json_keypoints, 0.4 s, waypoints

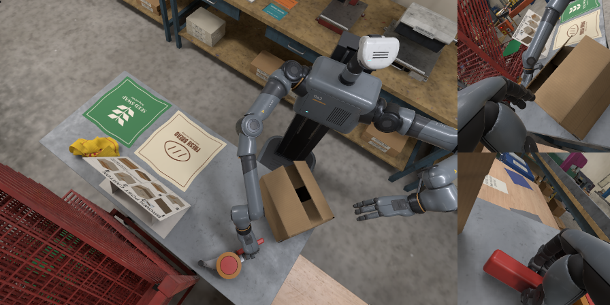R 737 -42 35, 7 8 -99, 66 74 10, 16, tips 15 28 123, 25 60 124, 6 62 125, -14 64 121. L 464 271 371, -1 0 -100, -50 87 0, 96, tips 17 13 122, 29 -106 123, 6 -107 125, -18 -107 121. Base. Camera 921 -151 1299, -40 -13 -91, -44 89 7
{"right": {"points": [728.7, -51.9, 153.9, 724.6, -55.8, 32.7, 748.7, -28.8, 36.4], "thumb": [15.5, 28.0, 123.2], "index": [24.7, 59.9, 124.5], "middle": [5.6, 61.8, 124.5], "ring": [-14.1, 63.6, 121.3]}, "left": {"points": [465.5, 271.2, 490.5, 435.4, 321.0, 370.6, 493.5, 220.6, 370.4], "thumb": [16.5, 12.8, 121.7], "index": [29.1, -106.4, 123.3], "middle": [5.6, -106.6, 124.8], "ring": [-18.0, -107.1, 121.1]}, "base": [0.0, 0.0, 0.000]}

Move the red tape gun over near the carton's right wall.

{"right": {"points": [693.9, -101.0, 154.7, 694.3, -98.7, 34.3, 707.3, -81.8, 36.5], "thumb": [21.1, 53.1, 114.2], "index": [23.7, 44.6, 118.6], "middle": [5.6, 53.8, 121.3], "ring": [-14.0, 57.8, 119.1]}, "left": {"points": [465.1, 270.2, 490.9, 435.0, 320.1, 371.0, 493.1, 219.7, 370.7], "thumb": [16.7, 12.2, 122.0], "index": [29.1, -107.3, 122.8], "middle": [5.6, -107.1, 124.9], "ring": [-18.4, -106.9, 121.1]}, "base": [0.0, 0.0, -0.001]}
